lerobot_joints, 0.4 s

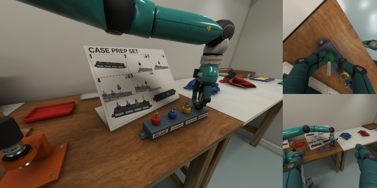R joints 34 61 52 138 -64 92 -71, 277 -248 430, 57 74 -35, 78 -62 -4, 126, tips 0 -75 146, 12 74 147, -12 74 147. L joints 90 32 -77 59 -90 83 -109, 578 101 58, 0 0 -100, -90 -43 0, 17, tips 0 17 145, 12 -16 146, -12 -17 146. Torso joints 483. Head 41 22. Camera 179 60 235, 70 60 -38, 65 -76 0
{"right_j1.pos": 33.9, "right_j2.pos": 61.0, "right_j3.pos": 52.4, "right_j4.pos": 138.0, "right_j5.pos": -63.5, "right_j6.pos": 91.8, "right_j7.pos": -71.4, "right_grip.pos": 100, "right_thumb_x.pos": 0.0, "right_thumb_y.pos": -74.9, "right_thumb_z.pos": 145.6, "right_index_x.pos": 11.5, "right_index_y.pos": 73.6, "right_index_z.pos": 146.7, "right_middle_x.pos": -11.5, "right_middle_y.pos": 73.6, "right_middle_z.pos": 146.7, "left_j1.pos": 89.7, "left_j2.pos": 32.2, "left_j3.pos": -77.4, "left_j4.pos": 59.3, "left_j5.pos": -90.3, "left_j6.pos": 82.9, "left_j7.pos": -109.2, "left_grip.pos": 13, "left_thumb_x.pos": 0.0, "left_thumb_y.pos": 17.5, "left_thumb_z.pos": 145.3, "left_index_x.pos": 11.5, "left_index_y.pos": -15.7, "left_index_z.pos": 146.4, "left_middle_x.pos": -11.5, "left_middle_y.pos": -16.7, "left_middle_z.pos": 146.2, "t1.pos": 482.5, "pan.pos": 40.6, "tilt.pos": 22.4}

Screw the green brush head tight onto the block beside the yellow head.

{"right_j1.pos": 33.8, "right_j2.pos": 60.9, "right_j3.pos": 52.4, "right_j4.pos": 138.0, "right_j5.pos": -63.6, "right_j6.pos": 91.8, "right_j7.pos": -71.4, "right_grip.pos": 100, "right_thumb_x.pos": 0.0, "right_thumb_y.pos": -74.9, "right_thumb_z.pos": 145.6, "right_index_x.pos": 11.5, "right_index_y.pos": 73.6, "right_index_z.pos": 146.8, "right_middle_x.pos": -11.5, "right_middle_y.pos": 73.6, "right_middle_z.pos": 146.8, "left_j1.pos": 89.7, "left_j2.pos": 32.6, "left_j3.pos": -77.3, "left_j4.pos": 59.6, "left_j5.pos": -90.1, "left_j6.pos": 82.9, "left_j7.pos": -159.8, "left_grip.pos": 1, "left_thumb_x.pos": 0.0, "left_thumb_y.pos": 4.5, "left_thumb_z.pos": 139.8, "left_index_x.pos": 11.5, "left_index_y.pos": -6.6, "left_index_z.pos": 142.9, "left_middle_x.pos": -11.5, "left_middle_y.pos": -6.4, "left_middle_z.pos": 142.2, "t1.pos": 482.8, "pan.pos": 40.5, "tilt.pos": 22.4}
